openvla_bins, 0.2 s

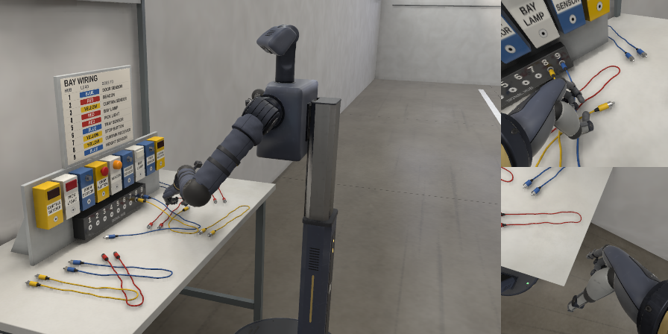R 30 -128 2483, 39 91 -11, -77 39 51, 72, tips 15 -12 123, 15 106 124, 6 43 74, -10 40 67, -22 39 60. L -297 160 2097, 17 81 56, 86 16 -48, 10, tips 17 -29 107, 17 -65 108, 6 -43 75, -10 -40 66, -22 -39 60. Base. Camera 803, 2 -96 -29

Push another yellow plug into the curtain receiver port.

128 128 128 128 128 128 190 128 128 128 128 128 128 128 128 128 128 128 128 128 128 128 128 129 129 128 128 128 26 128 128 128 128 128 128 128 128 128 128 128 128 128 128 128 128 128 128
